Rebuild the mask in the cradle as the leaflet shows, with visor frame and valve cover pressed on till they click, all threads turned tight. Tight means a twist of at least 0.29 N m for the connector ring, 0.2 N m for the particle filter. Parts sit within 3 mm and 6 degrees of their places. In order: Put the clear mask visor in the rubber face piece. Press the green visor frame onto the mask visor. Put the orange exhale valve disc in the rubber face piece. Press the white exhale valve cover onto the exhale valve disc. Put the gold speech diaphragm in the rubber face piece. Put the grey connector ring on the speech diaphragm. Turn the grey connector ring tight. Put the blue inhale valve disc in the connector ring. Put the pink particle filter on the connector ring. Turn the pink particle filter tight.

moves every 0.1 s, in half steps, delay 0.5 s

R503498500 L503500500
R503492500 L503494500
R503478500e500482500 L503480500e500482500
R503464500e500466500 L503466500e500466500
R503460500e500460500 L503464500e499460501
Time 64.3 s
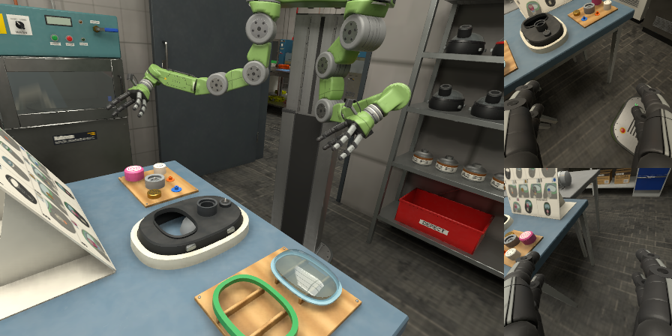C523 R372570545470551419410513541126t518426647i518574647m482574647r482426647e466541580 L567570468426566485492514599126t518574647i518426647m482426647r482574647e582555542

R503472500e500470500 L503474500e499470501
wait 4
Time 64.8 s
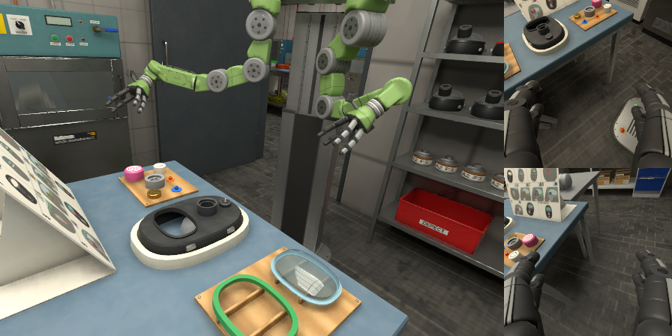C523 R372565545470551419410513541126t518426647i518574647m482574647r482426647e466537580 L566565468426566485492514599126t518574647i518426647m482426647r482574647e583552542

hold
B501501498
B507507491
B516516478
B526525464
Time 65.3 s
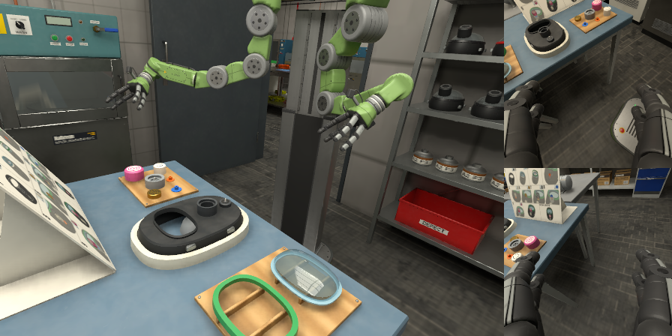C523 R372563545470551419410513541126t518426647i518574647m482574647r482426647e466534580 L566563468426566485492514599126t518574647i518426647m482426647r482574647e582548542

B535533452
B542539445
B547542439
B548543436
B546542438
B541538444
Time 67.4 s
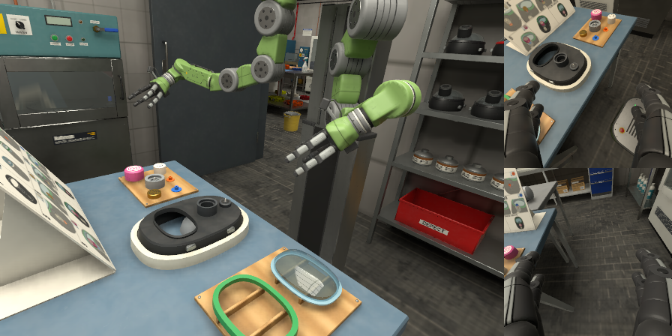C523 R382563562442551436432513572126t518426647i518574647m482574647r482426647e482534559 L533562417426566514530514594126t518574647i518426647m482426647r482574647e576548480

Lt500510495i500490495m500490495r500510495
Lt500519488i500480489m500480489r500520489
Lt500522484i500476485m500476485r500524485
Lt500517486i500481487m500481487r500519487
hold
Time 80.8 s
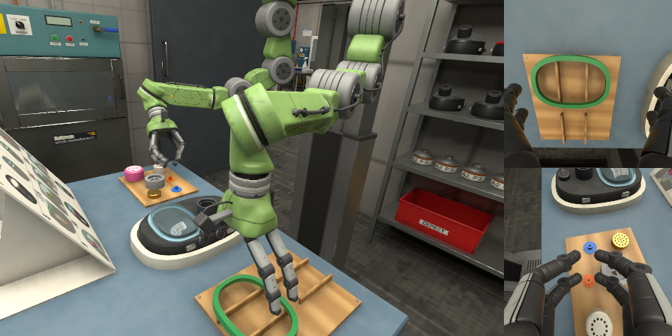C523 R440588462536573442415500447017t518483647i518517647m482517647r482483647e490540525 L504586342500600501434499575126t519591635i518409635m482409635r482591636e546520406

hold
hold
hold
L500498503
L500498506
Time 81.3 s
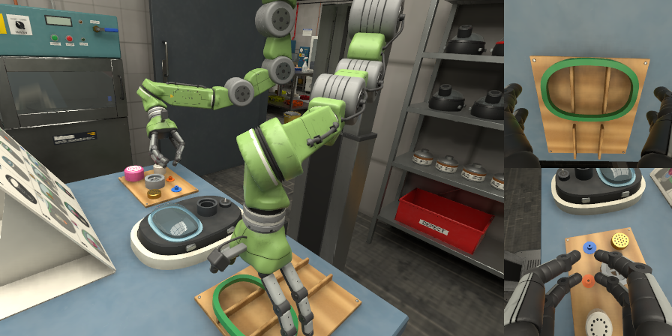C523 R440588462536573442415500447017t518483647i518517647m482517647r482483647e490540525 L508594337500600500434500575126t519591635i518409635m482409635r482591636e547522403

hold
hold
L501498501
L501500501
L501512501
L501524501
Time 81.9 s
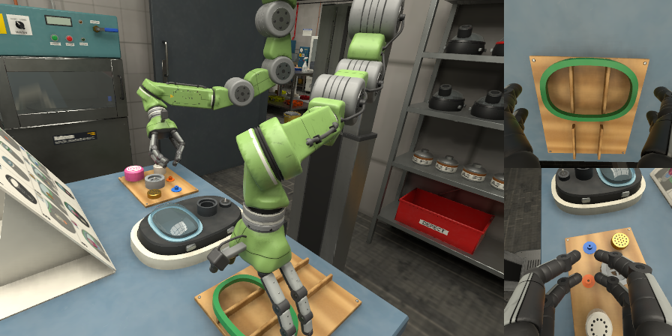C523 R440588462536573442415500447017t518483647i518517647m482517647r482483647e490540525 L507594337500600500434500575126t519591635i518409635m482409635r482591636e547522404

L503526503
L500518503500500500500
L500510503
hold
hold
hold
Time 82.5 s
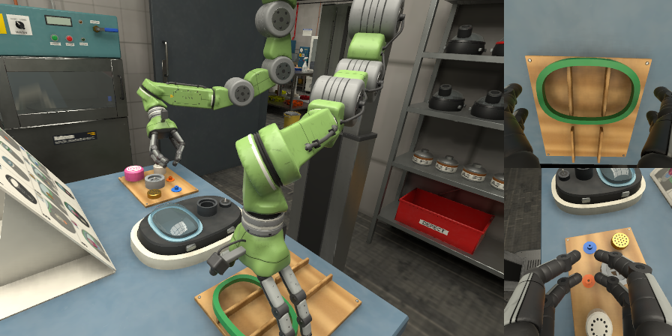C523 R440588462536573442415500447017t518483647i518517647m482517647r482483647e490540525 L507596337500600500434500575126t519591635i518409635m482409635r482591636e546523403

hold
Lt500497503i500503503m500502502r500497503
Lt500491506i500509506m500508506r500491506
Lt500487509i500514509m500512509r500486509
Lt500488507i500514508m500513508r500486508
Lt500490506i500511506m500512507r500489506
Lt500491503i500518506m500518506r500483506
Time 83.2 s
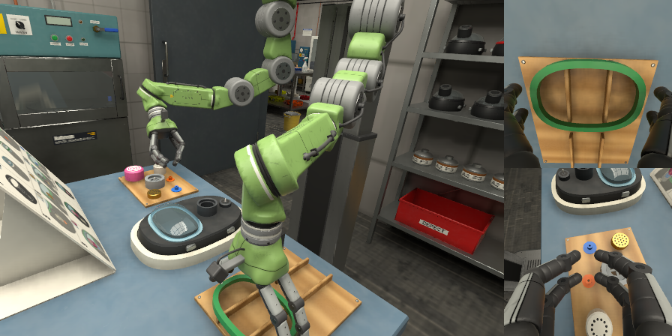C523 R440588462536573442415500447017t518483647i518517647m482517647r482483647e490540525 L507599337500600500434500575126t519591635i518409635m482409635r482591636e546524403

Lt500477506i500540509m500540509r500461509
Lt500464507i500558507m500558507r500442507
L503496503r500442506
L501474504
L497448505
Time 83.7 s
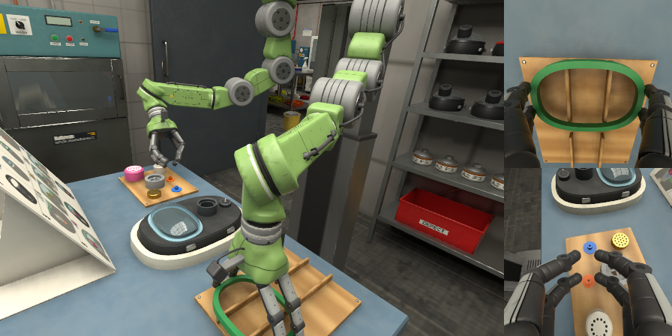C523 R440588462536573442415500447017t518483647i518517647m482517647r482483647e490540525 L507599337500600500434500575126t519581643i518418642m482418643r482581643e546524403

L480428523
L463426546
L445442568
L433466581
L425484588
L424494586
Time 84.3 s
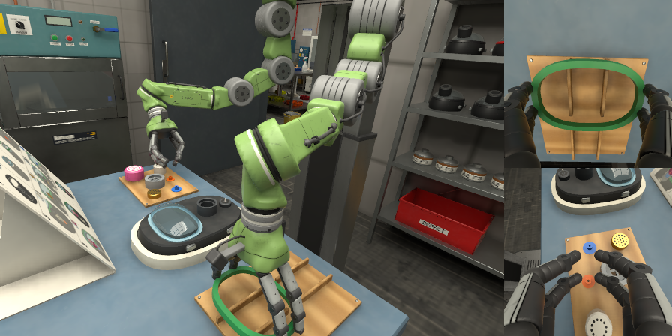C523 R440588462536573442415500447017t518483647i518517647m482517647r482483647e490540525 L507592338500600500434500575126t519580643i518420643m482420643r482580643e547523404

L426498585
L427498586
L428500588
L430502587
L430506584
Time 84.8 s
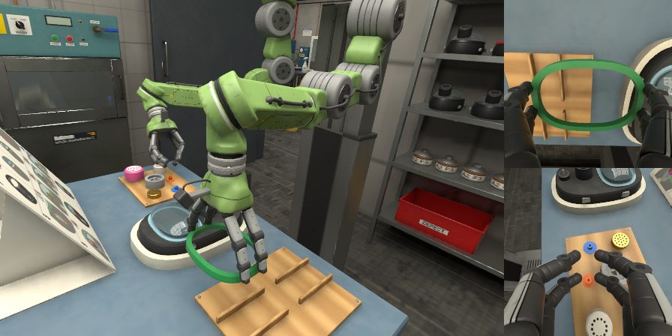C523 R440588462536573442415500447017t518483647i518517647m482517647r482483647e490540525 L491582357500600500434500575126t519580643i518420643m482420643r482580643e542522414

L433510578
L447520561
L468526539
L488518519
hold
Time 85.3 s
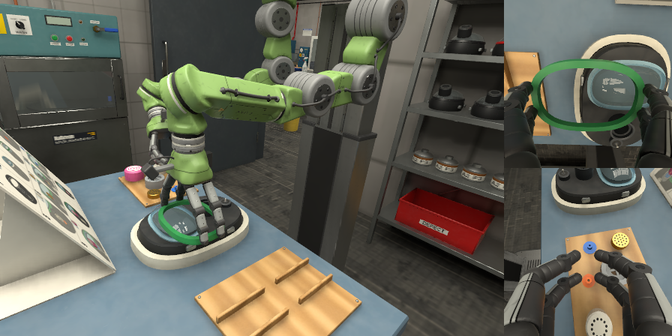C523 R440588462536573442415500447017t518483647i518517647m482517647r482483647e490540525 L471583379500600500434500575126t519580643i518420643m482420643r482580643e535523424

hold
hold
hold
hold
hold
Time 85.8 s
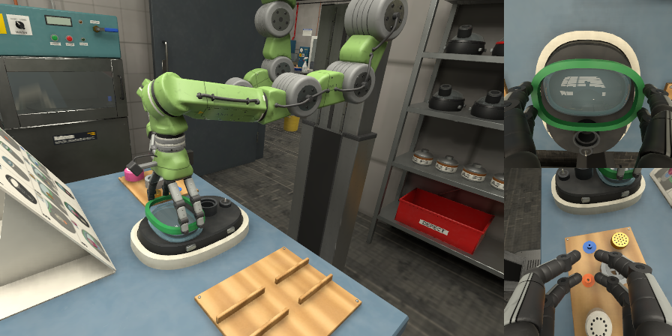C523 R440588462537573442415500447017t518483647i518517647m482517647r482483647e490540525 L461588390501600500434500575126t519580643i518420643m482420643r482580643e529525428

L503498497
hold
L503498500
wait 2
L501508501t499464507m501555507
L500518503
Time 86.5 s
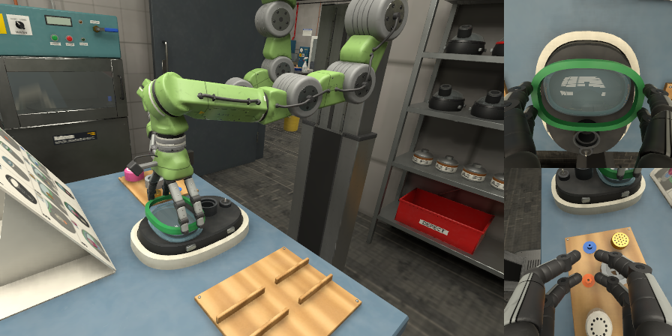C523 R440588462536573442415500447017t518483647i518517647m482517647r482483647e490540525 L461588390500600500434500575126t519580643i518420643m482420643r482580643e529525428

L501518501
L501512501
L503510500499500501500
L503512503
L504516502
L503520500
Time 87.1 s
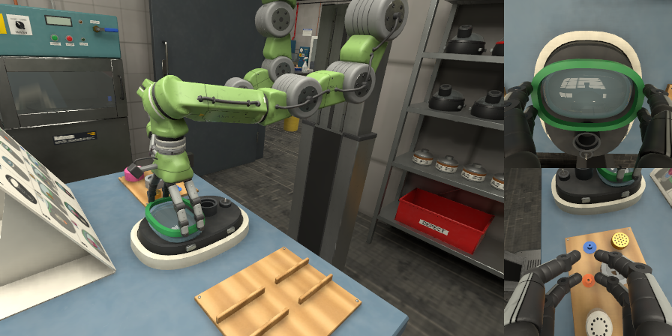C523 R440588462536573442415500447017t518483647i518517647m482517647r482483647e490540525 L461590390500600500434500575126t519580643i518420643m482420643r482580643e529526428

L504524502
L504530502
L504532502t500465507i500558506m500558506r500442506
L504532502
L504522502
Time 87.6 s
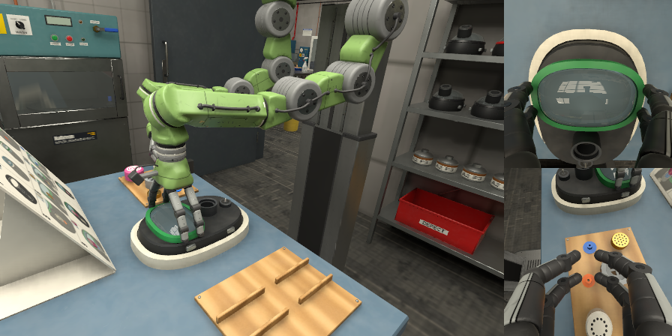C523 R440588462536573442415500447017t518483647i518517647m482517647r482483647e490540525 L461593390500600500434500575126t519580643i518420643m482420643r482580643e529527429

L504510502
L504500502
L504492502
L503490503
hold
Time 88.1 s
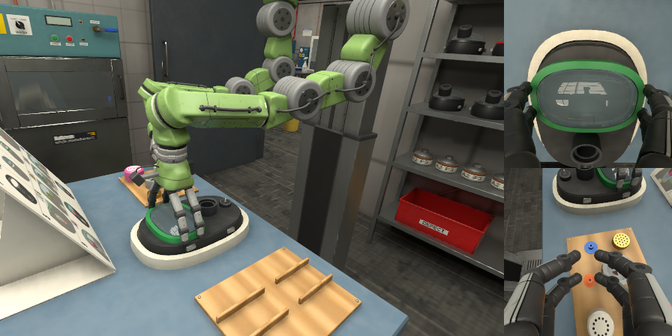C523 R441587462536573442415500447017t518483647i518517647m482517647r482483647e489540525 L461594390498600499434500575126t519579643i518420643m482419642r482580643e528527428

hold
hold
L503496500
hold
R501506501 L503498500t500481506i500532508m500532508r500468508
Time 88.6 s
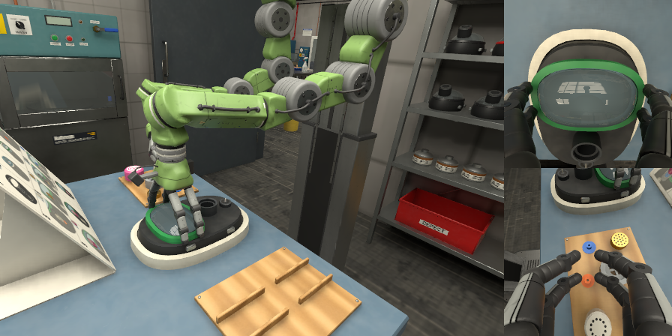C523 R440588462537573442415500447017t518483647i518517647m482517647r482483647e490540525 L461593390500600500434500575126t519579643i518420643m482420643r482580643e529527429

R500522503 L503500500t500498500i500503501m500503501r500497501
R500534506 L503502500t500501500i500499500m500499500r500501500
R501542504 Lt500501500i500499499m500499499r500501499
R503540503 Lt500501500i500499499m500499499r500501499
R501532501 Lt500502499i500498498m500498498r500502498
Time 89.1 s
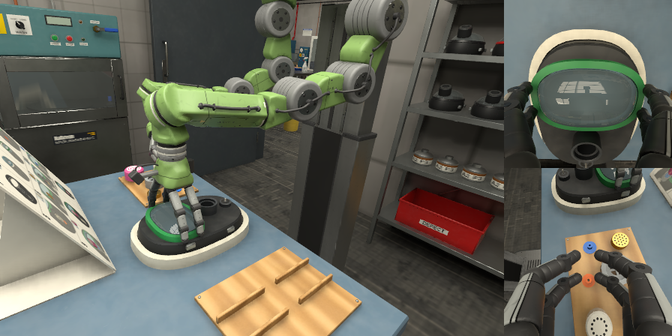C523 R440588462536573442415500447017t518483647i518517647m482517647r482483647e490540525 L461593390499600499434500575126t519579643i518420643m482420643r482580643e529527429

R501520501 Lt500508494i500492494m500492494r500508494
R503510500500500503500 Lt499510492i500489492m500489492r500511492
Lt499506495i500492495m500492495r500508495
Li500498499m500498499r500502499
Lt500499501i500502502m500502502r500498502
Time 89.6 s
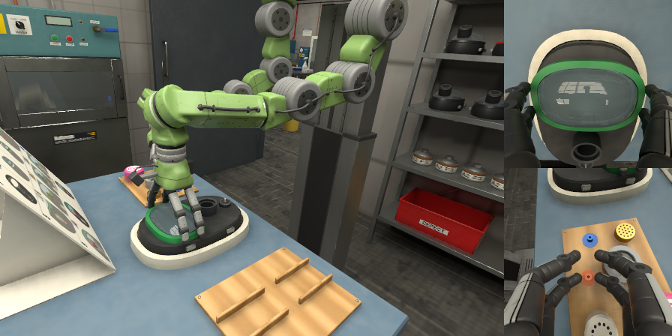C523 R440596463537573442415501447018t518483647i518517647m482517647r482483647e489542525 L461593390500600500434500575126t519582642i518417641m482417641r482582641e529527429

R501500501t500505500i500495500m500495500r500505500
hold
Rt500505500i500495500m500495500r500505500
Rt500505500i500495500m500499500r500501500
Rt500505500i500495500
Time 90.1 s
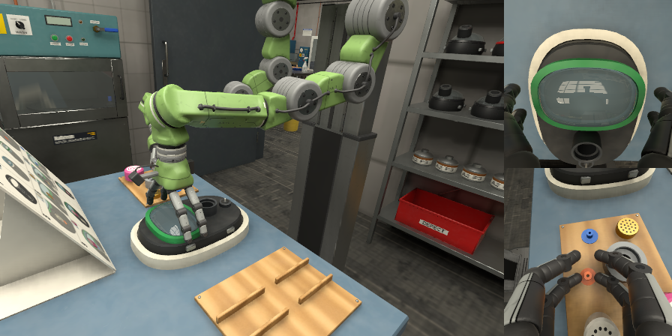C523 R440599463536573442416499447018t518483647i518517647m482516647r482483647e489543525 L461593390500600500434500575126t518591635i518408635m482408635r482592635e529527429

Rt500505500i500495500
Rt500505500i500495500
Rt500502499i500497498m500494498r500506498
R503488500t500505497i500492496m500489496r500511496 L501488501
R503462500t500502498i500496498m500493498r500507498 L501466501
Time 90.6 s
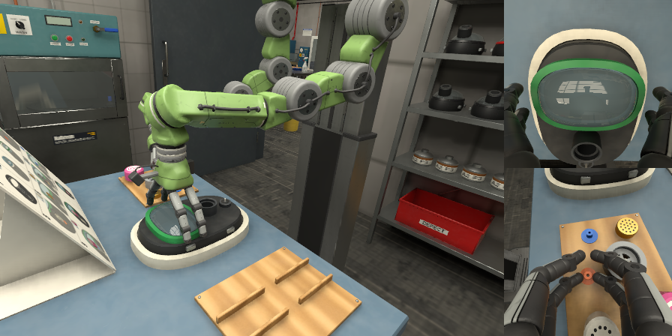C523 R440599463536573442415499447004t518491647i518510647m482514647r482485647e489543525 L461593390500600500434500575126t518590636i518410636m482410636r482590637e529527429

R507434493500502500500i500497498 L507442496499500501500
R522416480501506499500e504488499 L522426489497496503500e514472501
R543420461503512500500m500493497 L543426473493492504500
R566442442501516501500 L562444456488490505500
R581470425501520501500 L577468442488488505500
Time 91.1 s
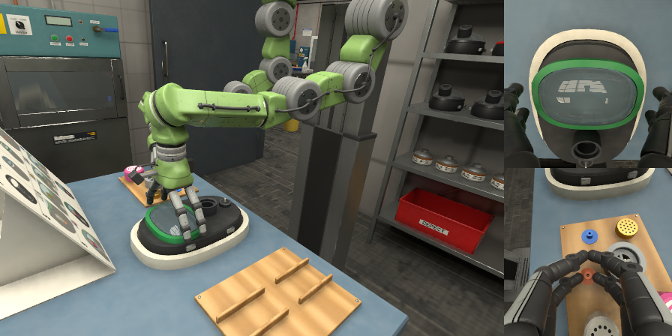C523 R440597463536573442415500447000t518494646i518507646m482514647r482485647e489543525 L461592390500600500434500575126t518590636i518410637m482410636r482590637e529527429

R584486417500522500500r500507497 L585482436487488506500
R584496417500524500500 L586490434485486508500
R584500417500526500500 L583494437484484509500
R584500420497528500500 L582494438484484512500
R584500420497528500500 L584494438484484512500
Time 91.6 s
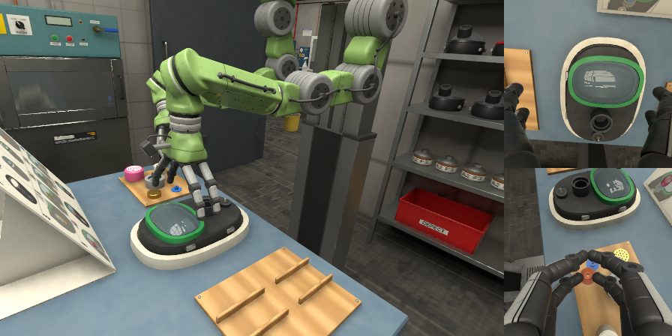C523 R449580453530575441411500455000t518494646i518507646m482513647r482485647e497541525 L470576383496600493430502571126t518590636i518410637m482410636r482590637e536523429

R584502420496526501500 L584494438484484512500
R583504421494522500500 L583492437484486512500
R572512431494520500500 L582494438485486510500
R554518447494518500500 L579494441485488510500
R534520469497514500500 L570494449487488509500
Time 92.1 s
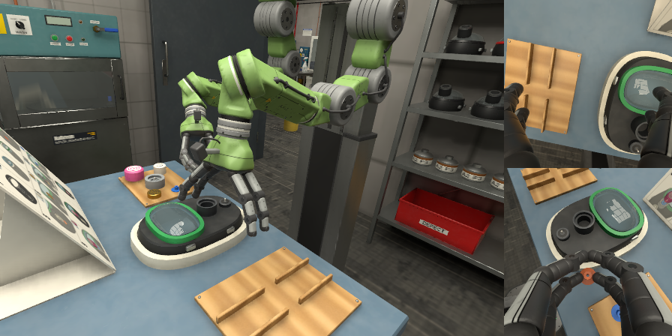C523 R470580431515575436403500477000t518494646i518507646m482514647r482485647e511544527 L492573365488597479421503561126t518590636i518410637m482410636r482590637e551529431

R516512488497508500500 L556496461490490509500
L535496477491492508500
L516496491
hold
L500498503
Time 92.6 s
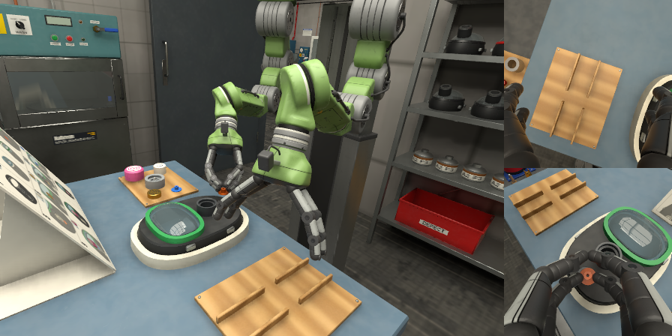C523 R488582413503574432400500495000t518494646i518507646m482514647r482485647e514545527 L512572348481592465414501550126t518590636i518410637m482410636r482590637e562535433

hold
hold
hold
L500498506
R501498504
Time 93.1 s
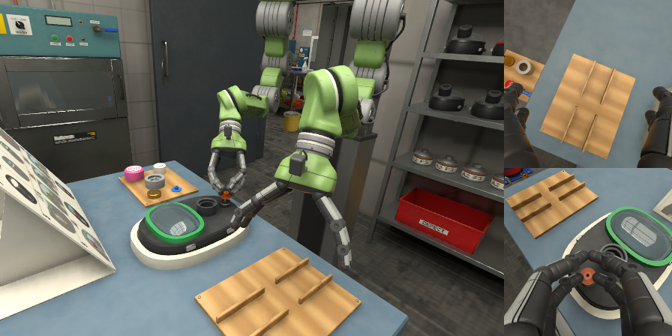C523 R489583412501573432400500497000t518494646i518507646m482514647r482485647e515545527 L519571343479589460411500546126t518590636i518410637m482410636r482590637e566537434

hold
R500498503
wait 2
R498504504501500499500
R496508504506500498500
R497510503
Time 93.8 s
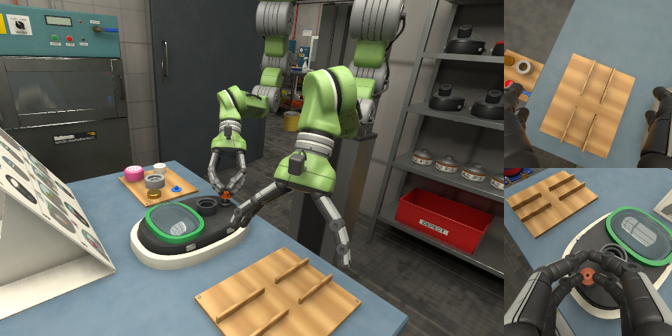C523 R488583412502573432400500497000t518494646i518507646m482514647r482485647e515546527 L519571344479589460411500546126t518590636i518410637m482410636r482590637e566537435

R499510501
R500514503
R500512503
hold
hold
hold
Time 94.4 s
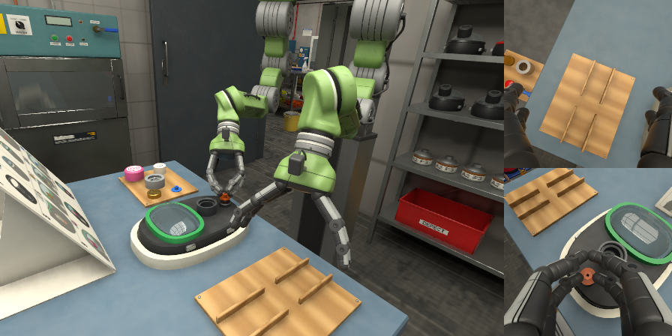C523 R488585413502575434400501497000t518494646i518507646m482514647r482485647e514545526 L519571344479589460411500546126t518590636i518410637m482410636r482590637e566537435

Rt500500499i500498499m500495498r500506498
Rt500492501i500507501m500502499r500499499
Rt500482501i500517501m500511500r500490500
Rt500480501i500520501m500515500r500487500
Ri500515500
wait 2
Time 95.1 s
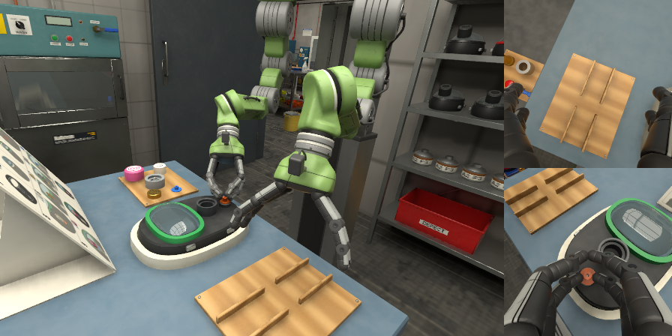C523 R488587413502575434400501497000t518494646i518507646m482513647r482485647e514546526 L519571344479589460411500546126t518590636i518410637m482410636r482590637e566537435

hold
R498490507
R491470514504498502500
R473460530510494505500
R447466555514490509500
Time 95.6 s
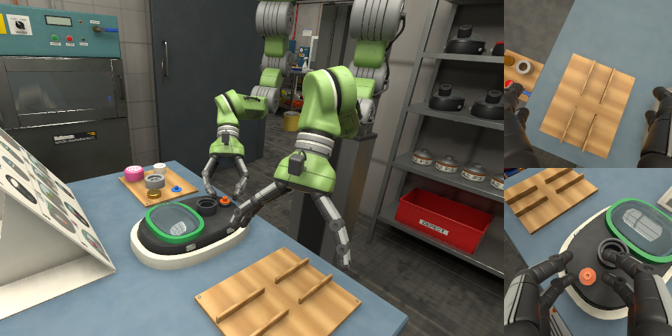C523 R488587413502575434400501497038t518473647i518526647m482527647r482473647e514546526 L519571344479589460411500546126t518590636i518410637m482410636r482590637e566537435

R428482575518486511500
R420490582522484513500
R419494583525482513500
R419498583528480513500
R419500583528480513500
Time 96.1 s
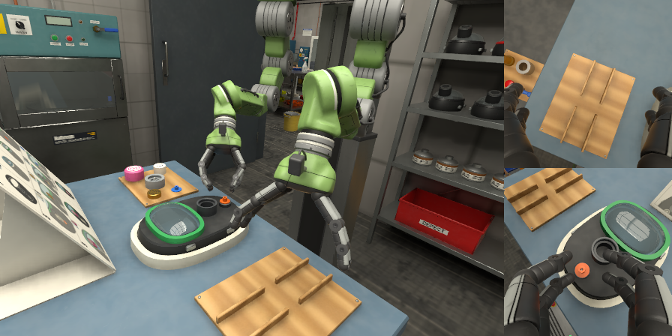C523 R485582415502577436400499496041t518472647i518528646m482528647r482472647e514544526 L519571344479589460411500546126t518590636i518410637m482410636r482590637e566537435

R419498583530478513500
R419496583532476512500
R418498586531476510500
R420500585529476509500
R419500583529476509500
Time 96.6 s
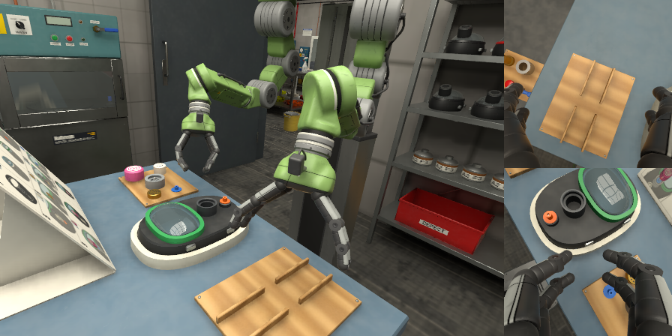C523 R463580438502589454403491478041t518472647i518528646m482529647r482472647e511541526 L519571344479589460411500546126t518590636i518410637m482410636r482590637e566537435

R420506582528478507500
R423520579525480504500
R437532567522482504500e460510488 Le499498499
R459540544521482503500
R480536523517486504500 L501498501
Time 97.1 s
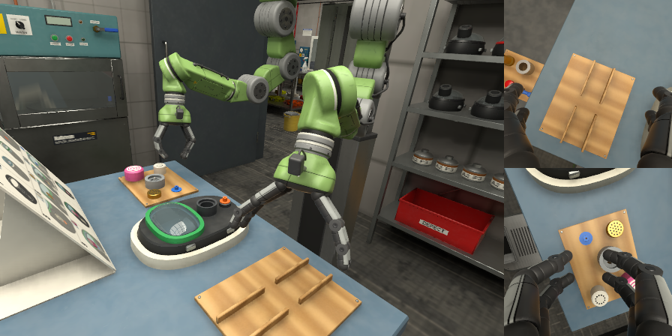C523 R442580460501597478411491455041t518472647i518528646m482529647r482472647e502536522 L519571344479589460411500546126t518590636i518410637m482410636r482590637e566537435

R494518508510492502500
hold
hold
R501500501
R501506501
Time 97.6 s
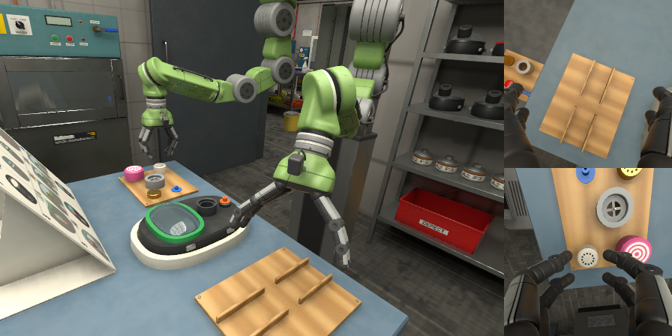C523 R427588476501600498420499439041t518472647i518528646m482529647r482472647e492536519 L518571344479589460411500546126t518590636i518410637m482410636r482590637e566537435

R501520501499502501500
R501532501
R501540501
R501536501
R501528501
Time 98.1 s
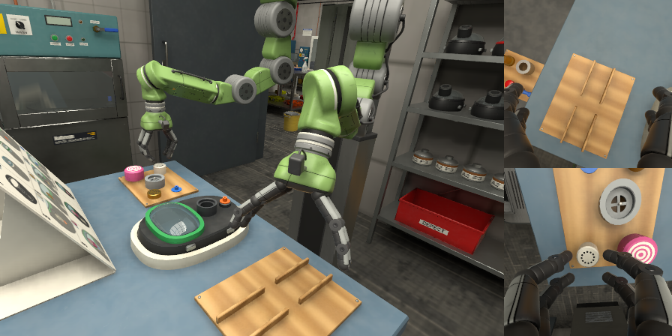C523 R426589477500600500422500438041t518472647i518528646m482529647r482472647e491537518 L519571344479589460411500546126t518590636i518410637m482410636r482590637e566537435

R501518501
hold
hold
hold
hold
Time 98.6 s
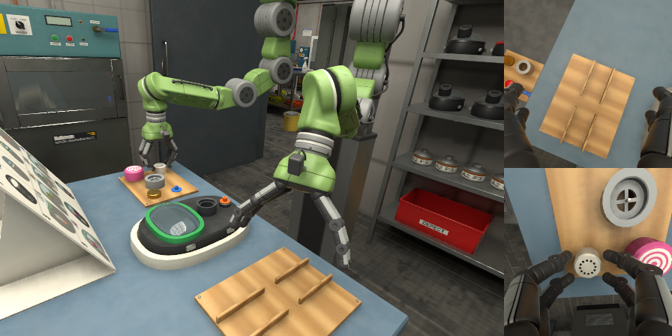C523 R426598477500600500421500438041t518472647i518528646m482529647r482472647e491540518 L518571344479589460411500546126t518590636i518410637m482410636r482590637e566537435

Rt500506500i500495501m500495500r500506500
Rt500512500i500490501m500489500r500512500
Rt500513500i500488500m500488500r500513500
Rt500506500i500488500m500488500r500508500
Rt500505498i500493498m500493498r500507498
Rt500517492i500477489m500477489r500524489
Rt500528485i500463478m500463478r500539477
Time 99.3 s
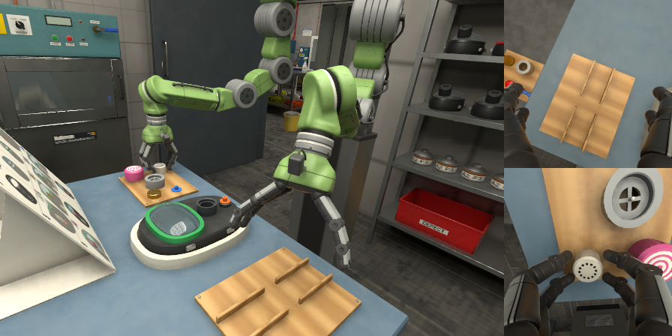C523 R427600477500600500421500438038t518473647i518527647m482528647r482473647e492541518 L518571344479589460411500546126t518590636i518410637m482410636r482590637e566537435

Rt500531482i500459473m500458473r500543471
R501488501i500460475m500460475r500543472
R501464501t498528485m500461476r500541474
R507438496500494500500
R518420487500484500500t497526486
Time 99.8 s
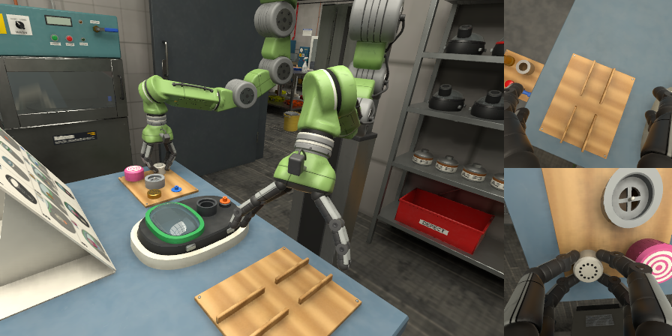C523 R427600477500600500421500438019t519483647i518518647m482519647r482482647e492541518 L519571344479589460411500546126t518590636i518410637m482410636r482590637e566537435

R534422469500472500500
R554442447500462500500
R572468431501456499500
R580486424501452499500
R580494421501446499500
